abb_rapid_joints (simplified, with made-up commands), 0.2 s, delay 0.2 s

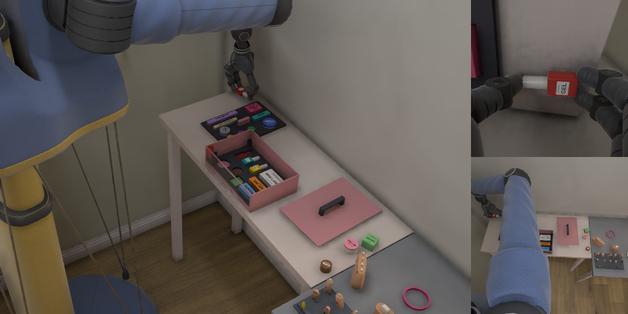R joints 76 -1 -114 60 -61 -6 66, 840 136 29, 9 -1 -100, 4 100 0, 58, tips 0 -41 176, 15 40 178, -15 40 178. Torso joints 929. Camera -453 -1245 1325, 51 56 -65, 76 -65 4
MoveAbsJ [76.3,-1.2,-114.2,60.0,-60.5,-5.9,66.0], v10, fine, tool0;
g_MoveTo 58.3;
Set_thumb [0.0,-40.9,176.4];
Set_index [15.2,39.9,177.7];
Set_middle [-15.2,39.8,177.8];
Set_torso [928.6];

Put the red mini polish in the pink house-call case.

MoveAbsJ [80.6,-0.4,-119.6,66.6,-57.0,-1.0,44.3], v150, fine, tool0;
g_MoveTo 43.9;
Set_thumb [0.0,-31.7,174.9];
Set_index [15.2,31.5,176.0];
Set_middle [-15.2,31.4,176.1];
Set_torso [927.5];
